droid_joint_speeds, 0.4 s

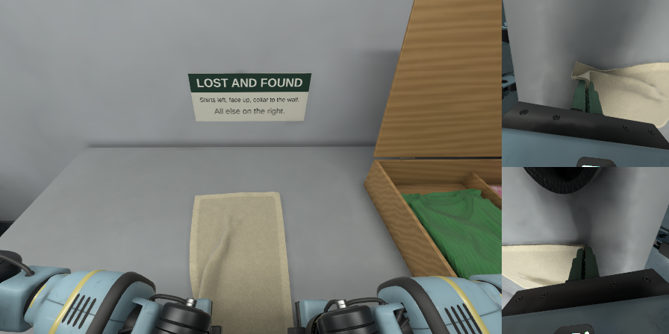R joints 76 40 -101 136 35 -77 10, 289 -90 35, 24 22 -95, -97 -1 -24, 3. L joints 75 31 -99 133 39 -94 14, 289 97 34, 24 1 -97, 97 2 24, 3. Torso joints 475. Base. Head 0 40. Camera 152 0 605, 77 0 -64, 0 -100 0

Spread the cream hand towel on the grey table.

[0.00, 0.00, 0.00, 0.00, -0.01, 0.00, 0.01, 0.95, -0.01, 0.00, -0.01, 0.01, -0.01, 0.00, 0.01, 0.95, 0.000, 0.000, 0.000, 0.000, 0.00, 0.00]
